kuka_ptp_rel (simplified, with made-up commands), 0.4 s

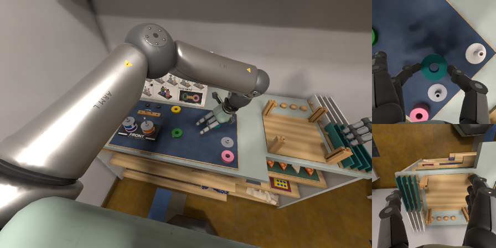R joints -20 129 13 97 -73 35 23, 472 -504 240, 0 0 -100, 0 100 0, 126, tips 0 -75 145, 23 74 147, 0 74 147, -23 74 147. L joints 107 -11 -119 74 -74 7 -60, 594 -40 79, 28 21 -94, 60 -80 0, 49, tips 0 34 145, 23 -91 138, 0 -32 146, -23 -93 137. Torso joints 674. Base. Head 12 50. Camera 130 12 596, 63 13 -77, 20 -98 0

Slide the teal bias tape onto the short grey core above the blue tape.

R: PTP_REL {A1 0.03, A2 0.03, A3 -0.03, A4 -0.11, A5 -0.05, A6 0.09, A7 -0.12}
L: PTP_REL {A1 7.84, A2 12.71, A3 -3.00, A4 17.31, A5 2.03, A6 1.86, A7 9.89}
L: GRIP(33.7)
L: SET_index({index_x 0.0, index_y 8.0, index_z 3.8})
L: SET_ring({ring_x 0.0, ring_y 7.9, ring_z 4.7})
